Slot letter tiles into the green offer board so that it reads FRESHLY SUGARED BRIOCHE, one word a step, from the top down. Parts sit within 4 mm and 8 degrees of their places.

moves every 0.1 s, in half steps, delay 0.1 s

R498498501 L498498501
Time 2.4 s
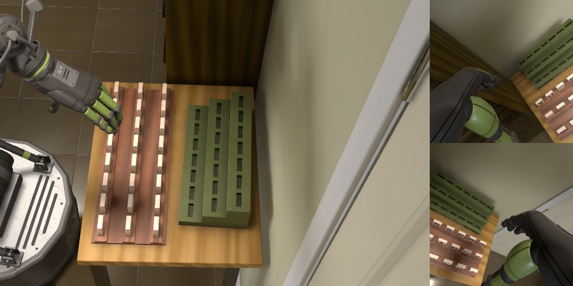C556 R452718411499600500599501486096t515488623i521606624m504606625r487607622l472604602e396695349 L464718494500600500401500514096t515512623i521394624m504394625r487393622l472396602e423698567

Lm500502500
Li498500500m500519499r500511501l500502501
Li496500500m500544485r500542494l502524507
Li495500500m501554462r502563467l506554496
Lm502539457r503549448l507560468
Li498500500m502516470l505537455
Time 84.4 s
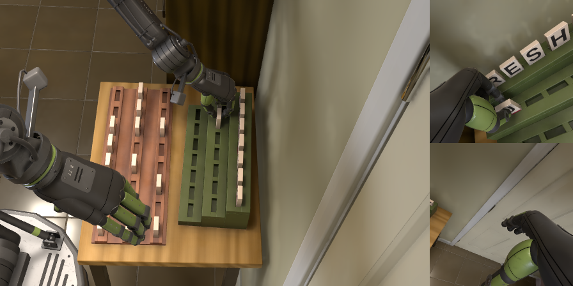C556 R470685344499600500599501487096t515488623i521606624m504606625r487607622l472604602e414662282 L519784460507600499400507501000t515464624i517443625m506455562r490458556l478459551e437699502

hold
hold
hold
Lt502493498i501507497r500499500
Lt500497499i500503499
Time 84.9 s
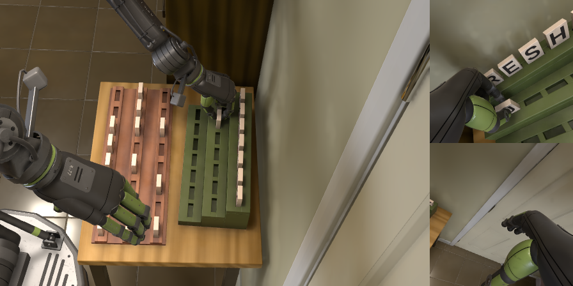C556 R470685344499600500599501487096t515488623i521606624m504606625r487607622l472604602e414662282 L519784460507600499400507501000t515464624i517443625m506455562r490458556l478459551e437699501

Lt500501500i500499500r500501500
Lt500503500i500497500r500501500
Lt500502500i500498500
hold
L498496499i500498500m500500502r500501502l500501502
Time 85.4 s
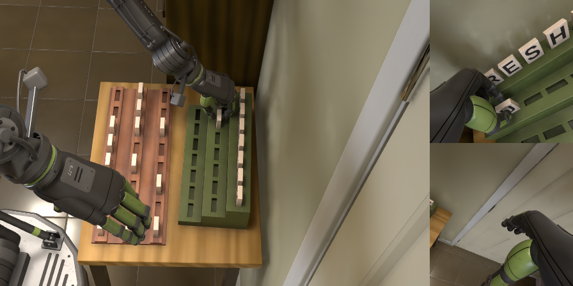C556 R470685344499600500599501487096t515488623i521606624m504606625r487607622l472604602e414662282 L519784460507600499400507501004t515467624i516440625m506455562r490458556l478459551e437699501

L496484498i499498500m500501507r500501506l500502505
L493468497t500505501i499494500m500501505l500501504
L483458479t500506501m500501507
L470456459m500500505r500500502l501500502
L455464437501500503500m500500505r500500502
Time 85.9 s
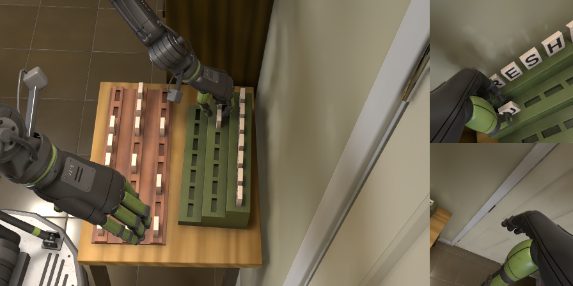C556 R470685344499600500599501487096t515488623i521606624m504606625r487607622l472604602e414662282 L515777456507600499400507501011t515472625i516434625m507456571r490459562l478460556e436695504

L443474419r500500502
L438486412501500503500r500500502l500500502e518502479
L436494411r500500502
L438496412501500503500l500500502
L437502414500500504500
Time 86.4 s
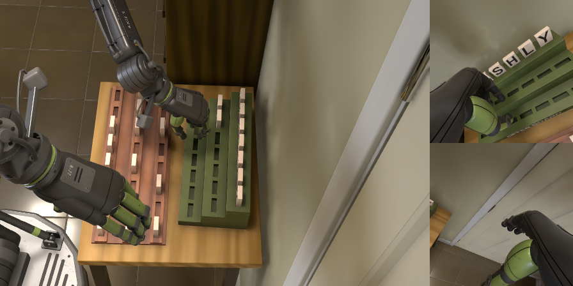C556 R470685344499600500599501487096t515488623i521606624m504606625r487607622l472604602e414662282 L499773433505600500400505501012t515473625i516434625m507456574r490459565l479461559e440697499

L437506414500500504500e528522451
L437508414e531520444
L437512414501500503500
L437516414500500504500
L439520415
